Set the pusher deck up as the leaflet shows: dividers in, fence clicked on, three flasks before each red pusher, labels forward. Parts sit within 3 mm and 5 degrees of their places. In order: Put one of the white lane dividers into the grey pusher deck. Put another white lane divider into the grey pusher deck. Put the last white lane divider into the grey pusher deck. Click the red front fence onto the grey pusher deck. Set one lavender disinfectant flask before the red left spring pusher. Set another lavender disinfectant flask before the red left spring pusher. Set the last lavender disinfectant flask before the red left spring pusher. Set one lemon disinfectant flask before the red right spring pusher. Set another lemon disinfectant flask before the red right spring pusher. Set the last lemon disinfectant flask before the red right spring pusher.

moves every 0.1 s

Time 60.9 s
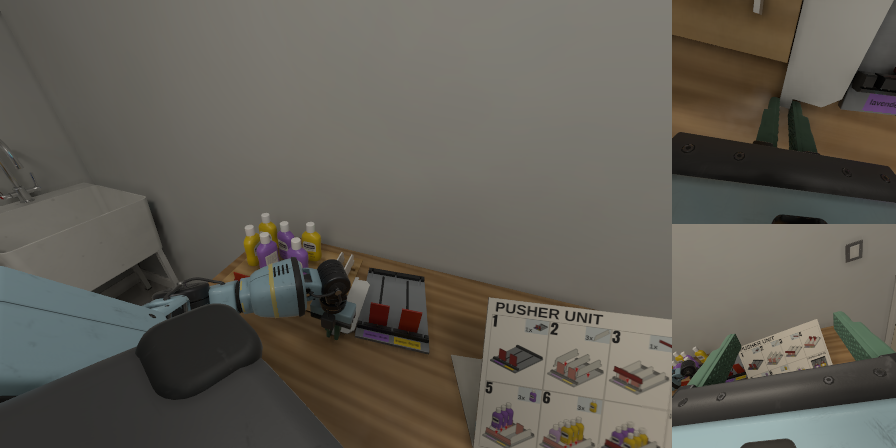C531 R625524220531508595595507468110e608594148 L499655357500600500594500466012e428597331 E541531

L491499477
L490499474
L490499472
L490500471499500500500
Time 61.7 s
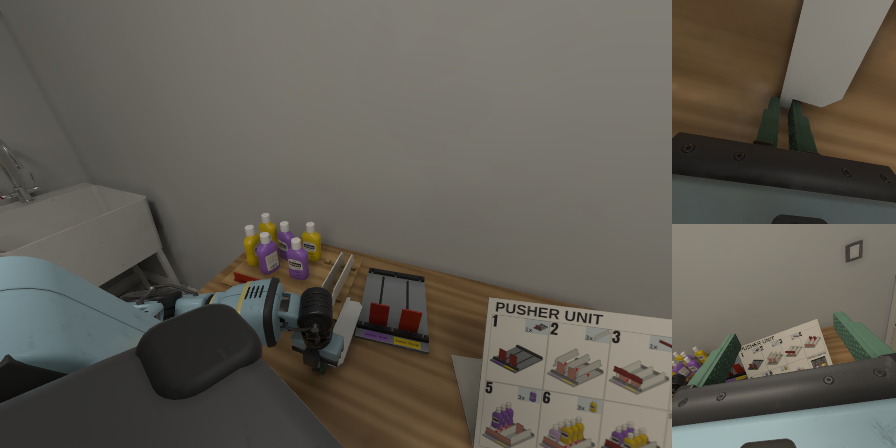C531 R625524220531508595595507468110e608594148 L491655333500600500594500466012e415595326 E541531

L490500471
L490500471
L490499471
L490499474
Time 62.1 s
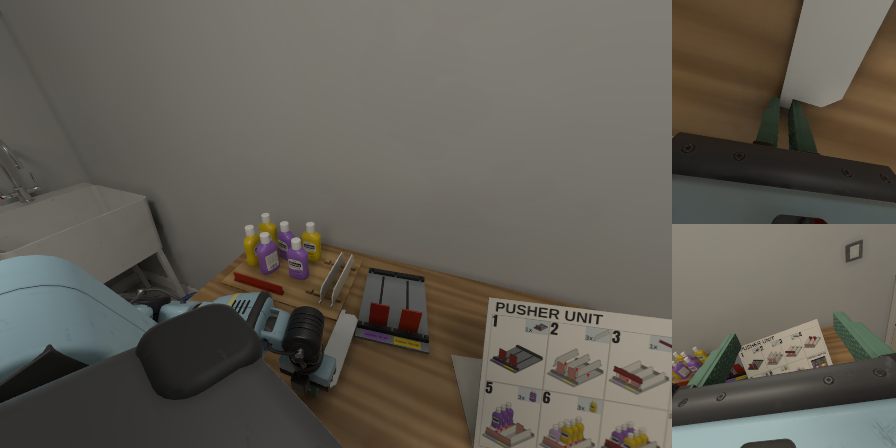C531 R625524220531508595595507468110e608594148 L487655321500600500594500466012e410595323 E541531

L492500479
L496500488
hold
L500500500
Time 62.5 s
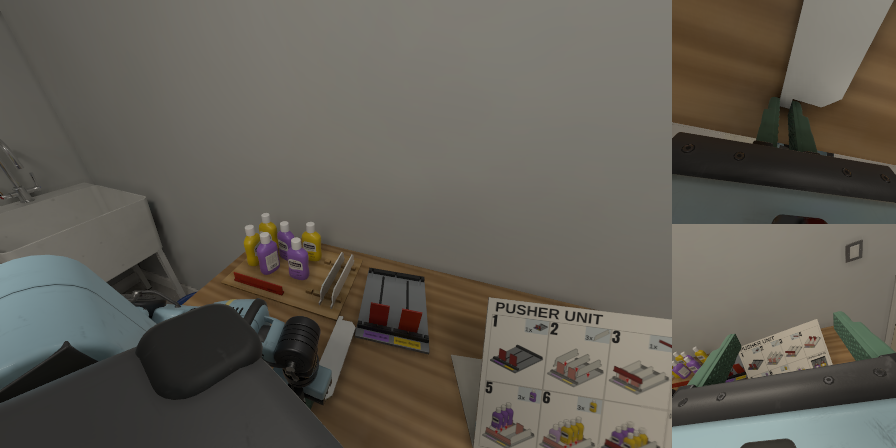C531 R625524220531508595595507468110e608594148 L485655316500600500594500466012e408595322 E541531

L500500500500500499500
L500500500
hold
L500500500500500500518
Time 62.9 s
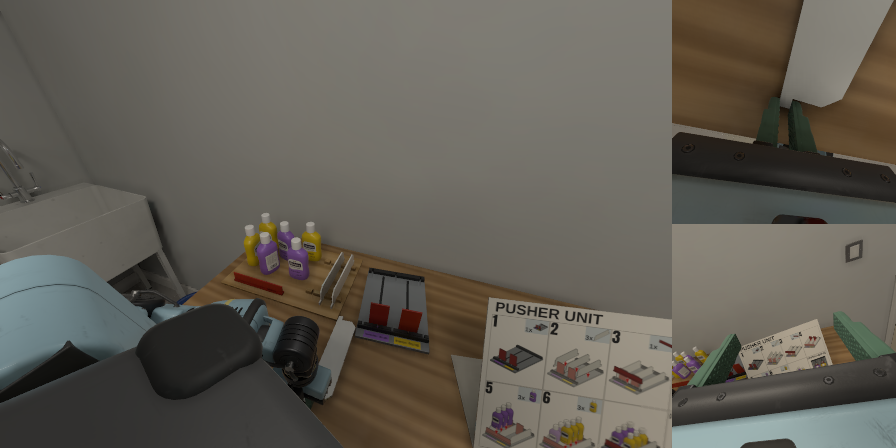C531 R625524220531508595595507468110e608594148 L485655316500600500594500466012e408594322 E541531

hold
hold
hold
L500498500
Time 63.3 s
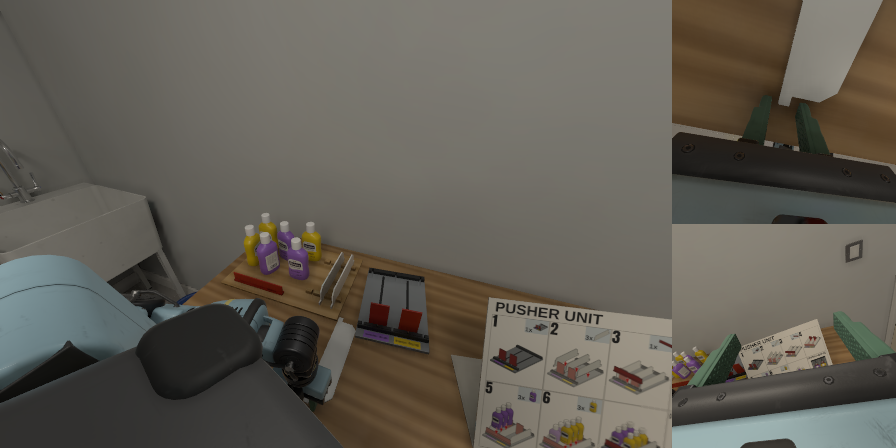C531 R625524220531508595595507468110e608594148 L485655316500600500594500466030e408594322 E541531

L501488501500502500500
L501478502500505500500
L502481503500511500500
L503490505500516500540
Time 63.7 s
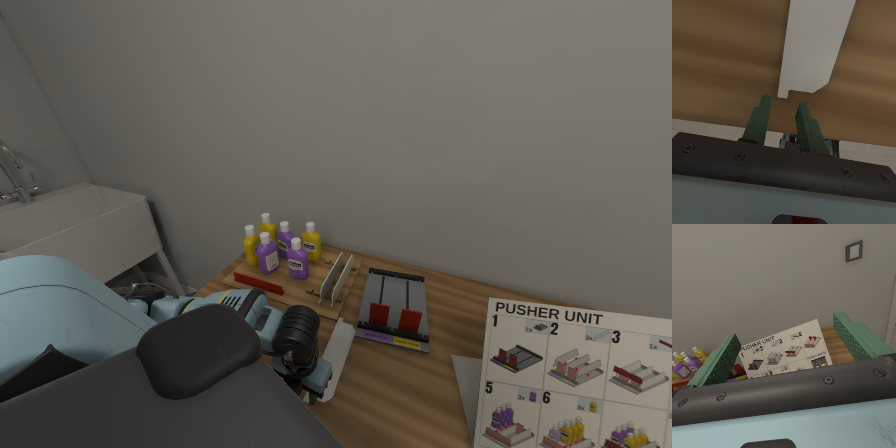C531 R625524220531508595595507468110e608594148 L485648317500600500591499458030e408592324 E541531

L503495506500518500540
L503497506500519500540
L503498505500519500529
L503498505500519500500
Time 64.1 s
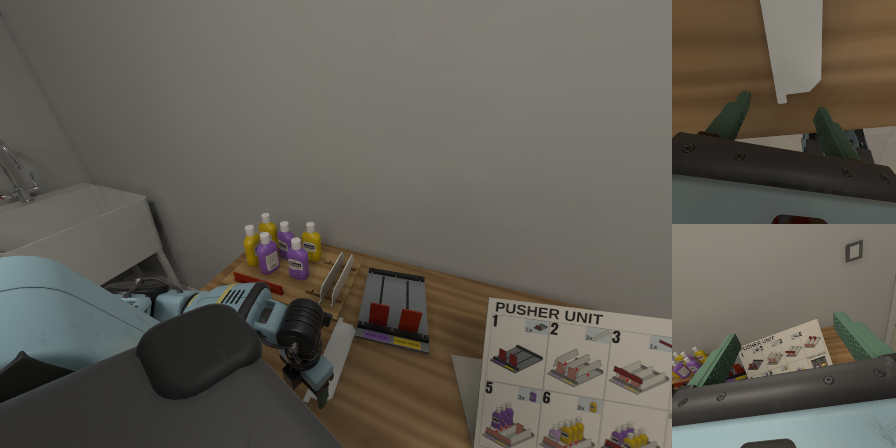C531 R625524220531508595595507468110e608594148 L487647319500600500576500435076e410590326 E541531

L503498505500518500500
L504498506500518500500
L504498506500519500500
L503498505500519500500
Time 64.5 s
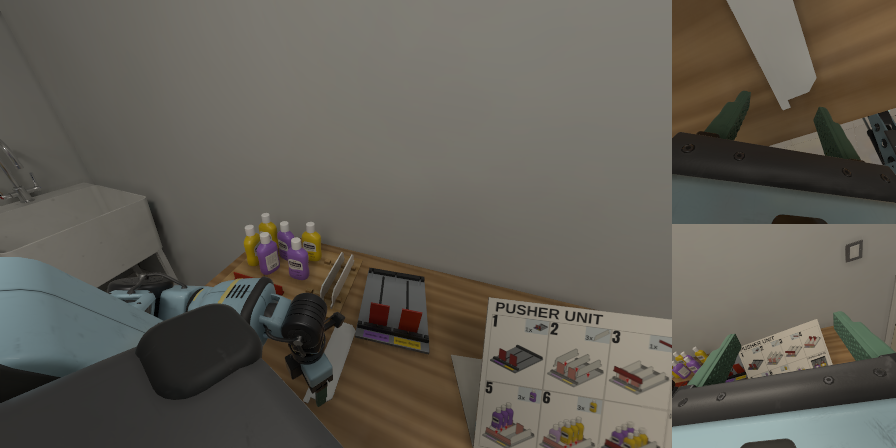C531 R625524220531508595595507468110e608594148 L488646322500600500552500414076e411589327 E541531

L503497505500519500500
L503497506500519500500
L504498506500518500500
L504498505500518500500
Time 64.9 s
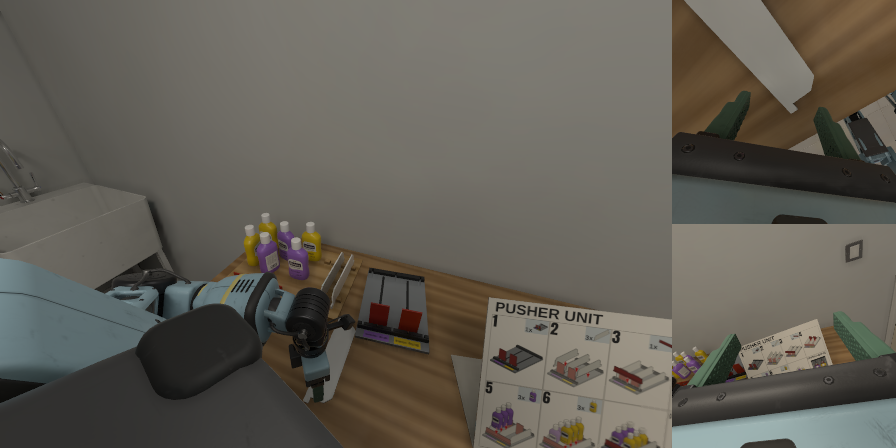C531 R625524220531508595595507468110e608594148 L490645324500600500526500404076e413588329 E541531

L503498505500519500500
L503498505500519500500
L503498506500518500500
L503498506500518500500
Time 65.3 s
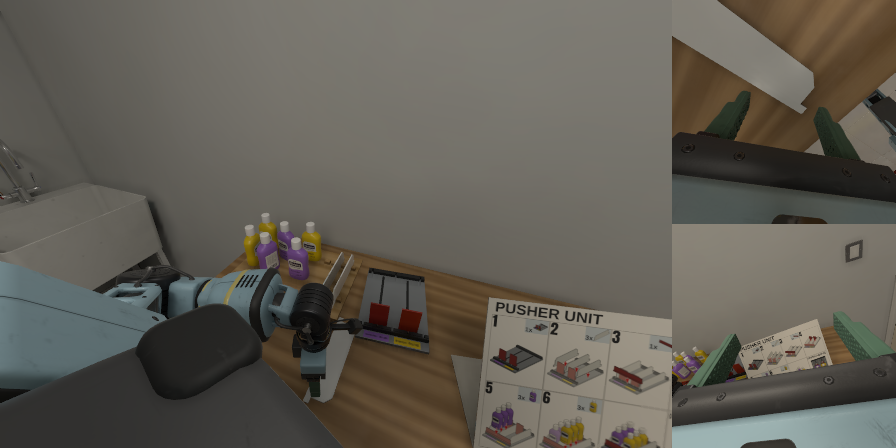C531 R625524220531508595595507468110e608594148 L491644327499600500499500400076e414587330 E541531

L504497506500519500500
L504497505500519500500
L503498505500519500500
L503498505500518500500
